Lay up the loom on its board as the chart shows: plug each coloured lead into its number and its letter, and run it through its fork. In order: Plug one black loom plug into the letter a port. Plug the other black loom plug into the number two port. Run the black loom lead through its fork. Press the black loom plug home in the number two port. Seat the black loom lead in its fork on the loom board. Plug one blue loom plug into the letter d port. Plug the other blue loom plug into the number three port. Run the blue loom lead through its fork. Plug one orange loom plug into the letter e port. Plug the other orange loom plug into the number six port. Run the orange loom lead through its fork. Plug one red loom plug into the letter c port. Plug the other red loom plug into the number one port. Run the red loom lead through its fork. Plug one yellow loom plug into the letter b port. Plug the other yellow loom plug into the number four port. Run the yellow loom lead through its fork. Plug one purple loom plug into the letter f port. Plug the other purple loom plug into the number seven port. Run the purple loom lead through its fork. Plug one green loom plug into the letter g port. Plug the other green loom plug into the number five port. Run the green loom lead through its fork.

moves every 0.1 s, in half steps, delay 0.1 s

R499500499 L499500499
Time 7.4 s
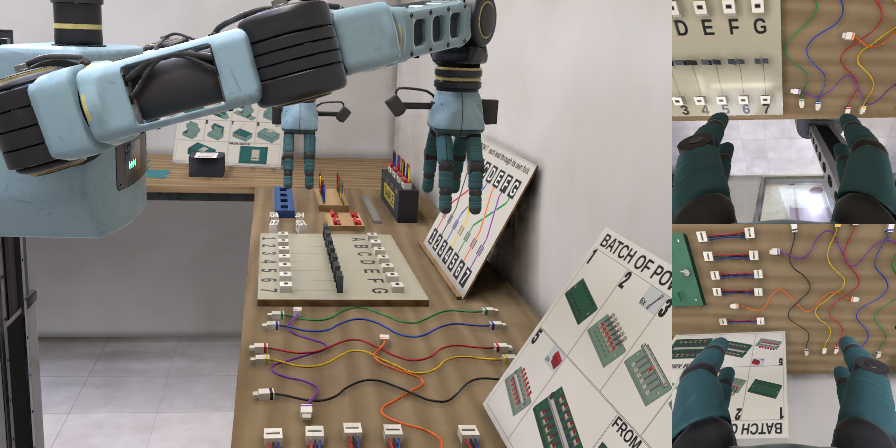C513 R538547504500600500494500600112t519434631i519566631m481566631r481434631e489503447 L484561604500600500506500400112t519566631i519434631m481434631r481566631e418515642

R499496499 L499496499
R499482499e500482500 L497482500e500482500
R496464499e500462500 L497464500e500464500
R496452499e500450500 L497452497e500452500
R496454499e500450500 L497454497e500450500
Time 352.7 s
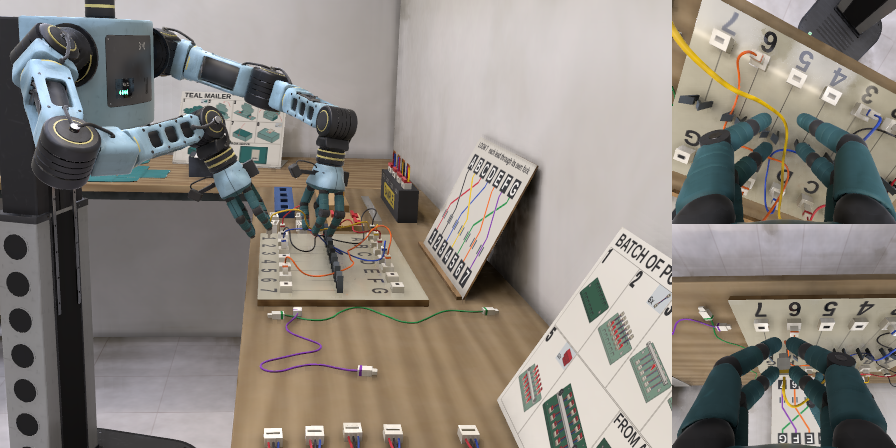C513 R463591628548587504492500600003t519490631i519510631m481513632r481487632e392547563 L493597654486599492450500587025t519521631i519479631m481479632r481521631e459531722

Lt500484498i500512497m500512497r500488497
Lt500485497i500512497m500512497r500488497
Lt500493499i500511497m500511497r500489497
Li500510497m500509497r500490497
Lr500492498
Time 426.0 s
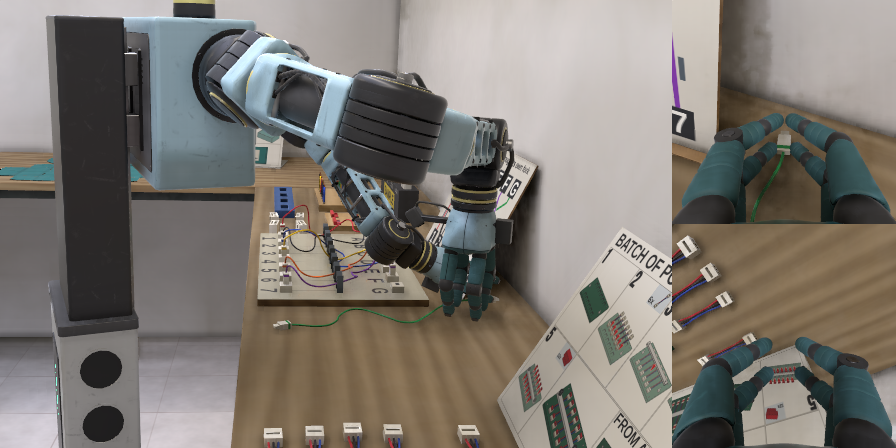C513 R546586505500600500538500593023t518480631i519520631m481520631r481480631e512519438 L573610603586546521533480408001t518509631i519491631m481485632r481514632e484537635

R478504532499492507500 L455450521424470516500i500499500m500508499r500493498
R477506536499492507500 L447462521424468519500m500508498r500492498
R474506539499492507500 L441468521427464522500m500509497r500491497
R473506537499492507500 L440472523430462524500r500490497
R471506539499490507500 L440472523431460526500m500510496r500489496
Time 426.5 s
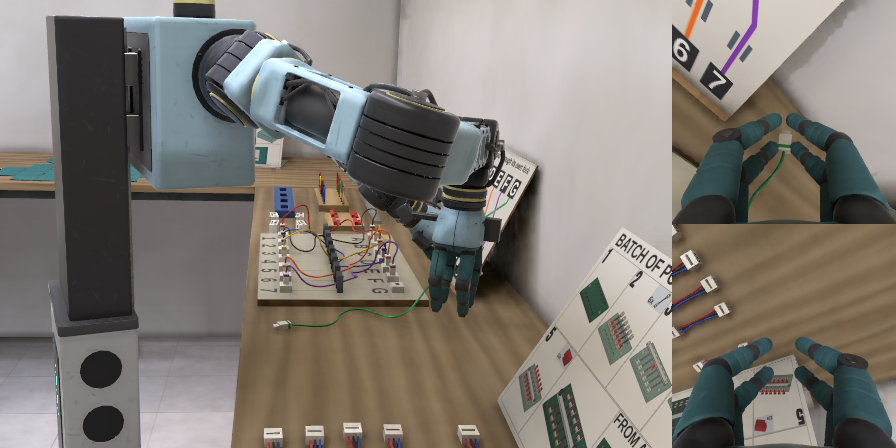C513 R542586511495600499533502594023t518480631i519520631m481520631r481480631e516524441 L564599607576565508556442441003t518510631i519490631m481486633r481515633e474529652

R474508539499490507500 L440474523433456530500r500488496
R474508539499490507500 L438474521434454531500m500511496
R474506539499492507500 L438474521439452533500m500511495r500487495
R473506537499492507500 L440472520441450535500m500512495r500486495
R473506537500492508500 L441472521444448538500m500512494r500486494
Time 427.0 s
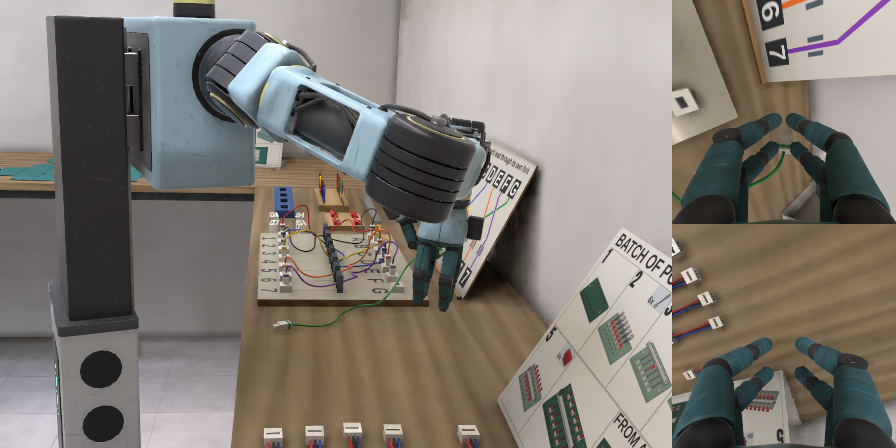C513 R536588520490599497526505596023t518480631i519520631m481520631r481480631e522531448 L550593612560580494579439495003t518510631i519490631m481487633r481514633e462525662

R474506539500492508500 L440474523447446541500m500513494r500485494
R474506539500492508500 L438474521450446544500m500514494r500484493
R473506540499490507500 L438474521454444545500
R471508542500490508500 L442476520457446545500m500515494r500483493
R463510553500488511500e522524552 L451480517466454539500m500516493r500483492
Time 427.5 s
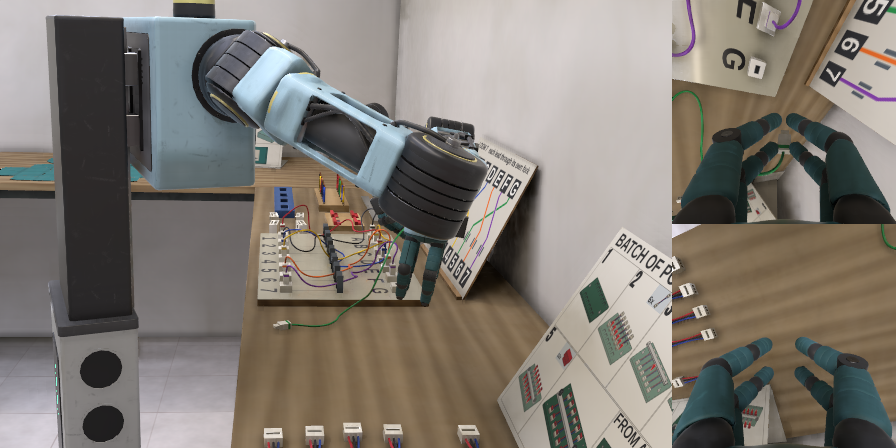C513 R531589529484599496519507598023t518480631i519520631m481520631r481480631e526536456 L537587616540590481583473548003t518510631i519490631m481486632r481513632e452521667

R454512569500486514500 L461484512475464532500r500482492
R440514589502480518500 L476492508486478520500m500517493
R430516605502476521500 Lr500482492
R423516615503474523500 Lm500518492r500481491
R422518619505474524500 Lm500519492
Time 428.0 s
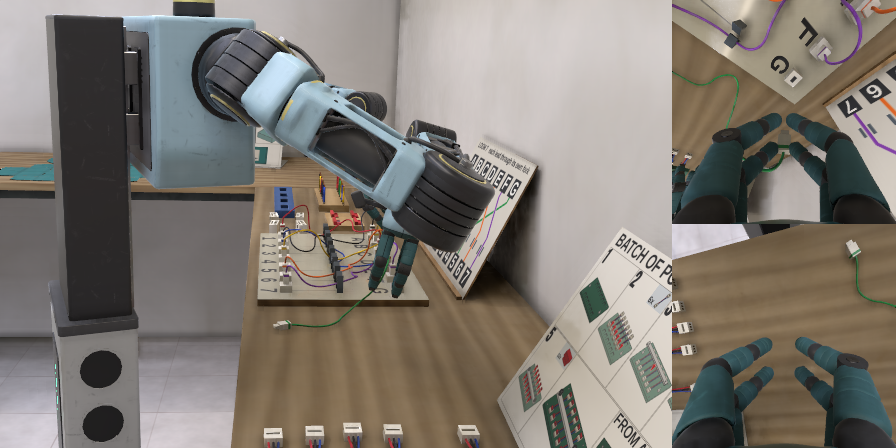C513 R520591545473596493506509599023t518480631i519520631m481520631r481480631e531544473 L529583619527592473571499570003t518510631i519490631m481486632r481513632e448520669

R419518619506476525500 Lm500519491r500480490
R419518619506476525500 Lm500520491
R422518616508476527500 Lm500521491r500479490
R428524611508478527500
R444540585506482531500 Lm500522490r500478489
